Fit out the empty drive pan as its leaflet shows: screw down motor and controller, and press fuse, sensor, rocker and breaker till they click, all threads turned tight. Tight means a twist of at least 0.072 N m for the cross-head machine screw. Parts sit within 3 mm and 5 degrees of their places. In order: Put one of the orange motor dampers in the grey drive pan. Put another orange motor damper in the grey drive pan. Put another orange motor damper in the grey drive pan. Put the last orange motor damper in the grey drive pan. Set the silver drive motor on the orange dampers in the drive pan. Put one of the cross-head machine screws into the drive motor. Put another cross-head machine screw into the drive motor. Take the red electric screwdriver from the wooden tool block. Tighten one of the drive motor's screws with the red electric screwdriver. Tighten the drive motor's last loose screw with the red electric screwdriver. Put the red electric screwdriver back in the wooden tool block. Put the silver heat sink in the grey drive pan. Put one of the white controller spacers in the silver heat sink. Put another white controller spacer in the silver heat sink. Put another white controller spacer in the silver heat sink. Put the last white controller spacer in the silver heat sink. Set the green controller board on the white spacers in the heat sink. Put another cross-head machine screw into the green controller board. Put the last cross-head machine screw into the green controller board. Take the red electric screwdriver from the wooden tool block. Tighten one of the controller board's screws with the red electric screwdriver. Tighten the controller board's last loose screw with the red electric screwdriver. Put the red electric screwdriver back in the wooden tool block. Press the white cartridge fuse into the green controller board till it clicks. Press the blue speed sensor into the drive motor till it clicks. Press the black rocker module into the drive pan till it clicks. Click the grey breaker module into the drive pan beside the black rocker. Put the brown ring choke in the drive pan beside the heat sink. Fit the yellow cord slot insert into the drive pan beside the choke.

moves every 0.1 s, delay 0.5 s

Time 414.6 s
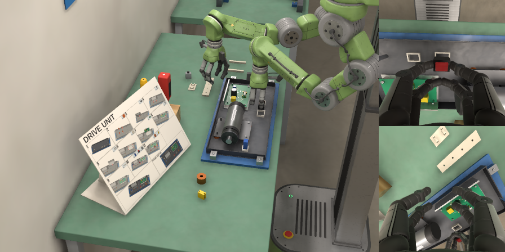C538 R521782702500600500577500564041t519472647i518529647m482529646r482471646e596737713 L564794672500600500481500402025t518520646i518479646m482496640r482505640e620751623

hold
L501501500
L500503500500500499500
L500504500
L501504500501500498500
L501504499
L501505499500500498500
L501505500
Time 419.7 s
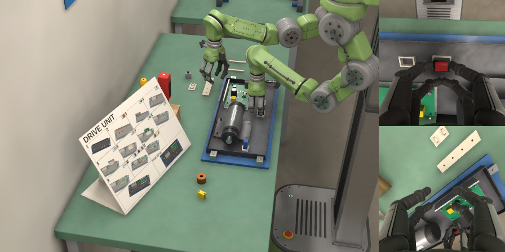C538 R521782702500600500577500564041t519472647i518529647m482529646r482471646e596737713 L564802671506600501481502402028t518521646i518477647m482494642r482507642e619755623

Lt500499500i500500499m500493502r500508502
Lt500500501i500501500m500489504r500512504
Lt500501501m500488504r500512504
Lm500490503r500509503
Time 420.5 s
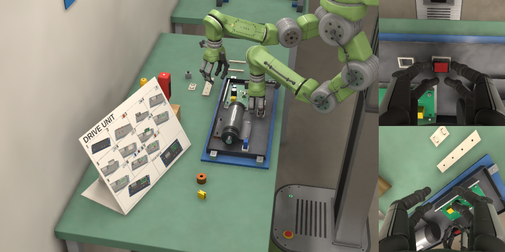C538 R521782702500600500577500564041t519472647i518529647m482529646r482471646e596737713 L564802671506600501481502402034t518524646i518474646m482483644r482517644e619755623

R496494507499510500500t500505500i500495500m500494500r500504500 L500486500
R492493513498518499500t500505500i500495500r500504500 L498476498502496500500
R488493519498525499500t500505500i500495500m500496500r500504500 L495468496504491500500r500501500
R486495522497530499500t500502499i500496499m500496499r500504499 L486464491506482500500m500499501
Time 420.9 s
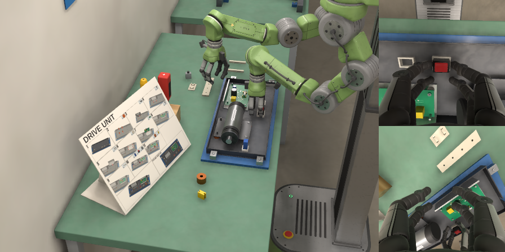C538 R521782702500600500577500564041t519472647i518529647m482529646r482471646e596737713 L564802671506600501481502402034t518525646i518475647m482476646r482524646e619755623

R485498523497532499500t500509497i500486496m500486496r500514496 L476464486508474501500t500501500
R485501524497533500500t499500500i500499500m500500501r500501500 L466470482508471503500e493486502
R485502524497533501500t500506498i500491497m500492497r500508497 L459478479505472504500
R486503523497533501500t500497502i500505502m500505502r500496502 L456486477501476503500
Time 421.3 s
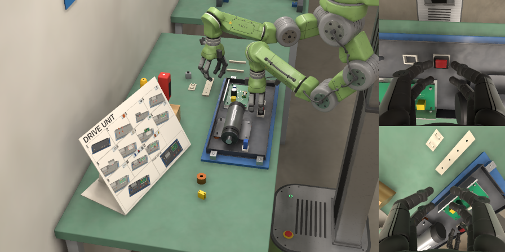C538 R519779706501600498588500547029t519478646i518523647m482523646r482477646e592736715 L563794671506600503485504401034t518525646i518475647m482476646r482524646e619751624

R486505523497533501500 L454493476497482503500
R485506524497532502500 L453499476494492501500
R485507524497533502500 L455503475492502500500
R485508523498533502500 L461507474492507498500
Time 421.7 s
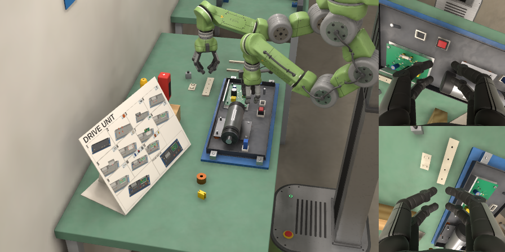C538 R511779716500600493600500500016t518483645i518515645m482515645r482484645e586735721 L551780664499599516522515404035t518526647i518475647m482475647r482525646e616746625

R486508523498533503500 L469509475493509497500
R487508523498533504500 L480507480494507498500
R487509522498533503500 L490504486496503499500
R486511523499533503500 L497502493
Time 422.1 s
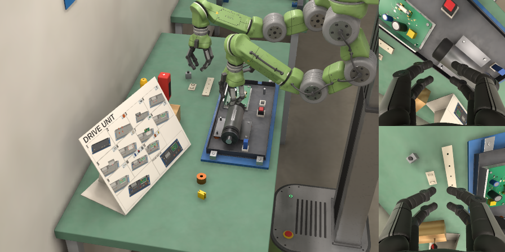C538 R503782728494599489584500446021t518481647i518519646m482519646r482482646e582737726 L528778652495599509540510409035t518526647i518475647m482475647r482525646e601744628

R486512522499532504500
R488513519500528504500 L501500500499501500500
R490514516500524503500
R493511511500517502500
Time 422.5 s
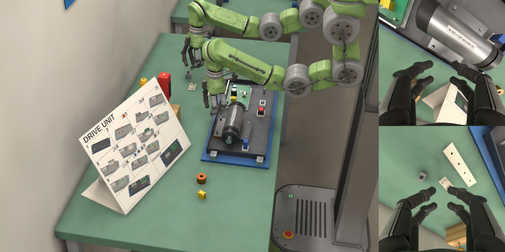C538 R497786737486599491554500416022t518481647i518519647m482519646r482482646e581739730 L518782644500600502532502405035t518526647i518475647m482475647r482525646e591740628

R496507506500511502500
R500504503
hold
hold
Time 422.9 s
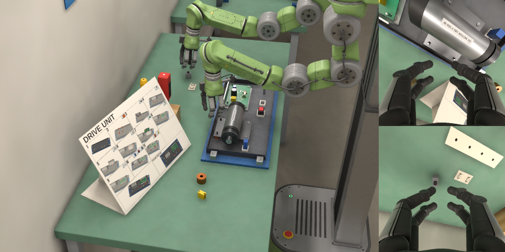C538 R490793747479598498508500400022t518481647i518519647m482519646r482482646e579739732 L518782643500600500531500405035t518526647i518475647m482475647r482525646e591740628

R501499500501500500500
hold
R501499499
hold
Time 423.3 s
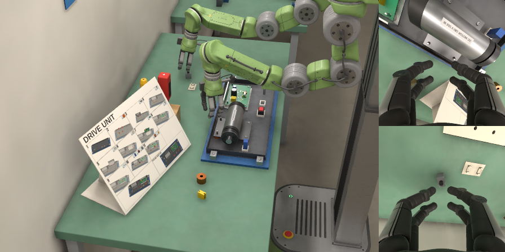C538 R489795749478597500498499400022t518481647i518519647m482519646r482482646e579739733 L518782643500600500531500405035t518526647i518475647m482475647r482525646e591740629

hold
hold
hold
R502501500500498500500
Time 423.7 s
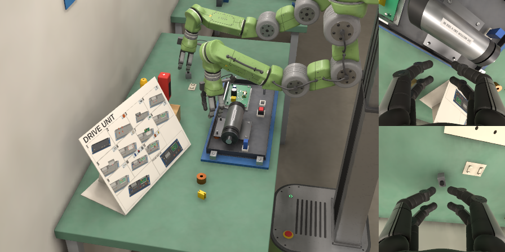C538 R489795749478597501498500400022t518481647i518519647m482519646r482482646e579739732 L518782643500600500531500405035t518526647i518475647m482475647r482525646e591740629

R502503499500495500500
R503505499500492500500
R503507499499491501500
R503512499499493501500
R503515499500496500500
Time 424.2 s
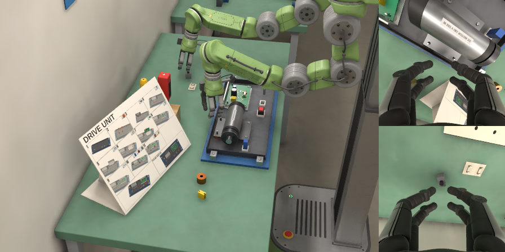C538 R489795749478597501499500400022t518481647i518519647m482519646r482482646e579739732 L518782643500600500531500405035t518526647i518475647m482475647r482525646e591740629

R502514499
R501509500
R501503500
hold
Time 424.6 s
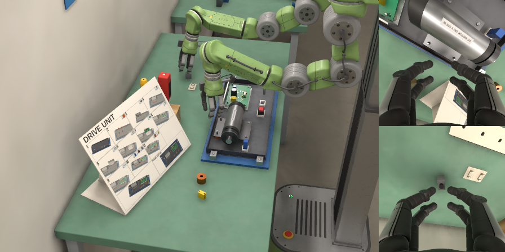C538 R490800748477597497511500401022t518481647i518519647m482519646r482482646e580740733 L518782643500600500531500405035t518526647i518475647m482475647r482525646e591740629

hold
R501499500
Rt500505500i500495500m500495500r500504500
hold
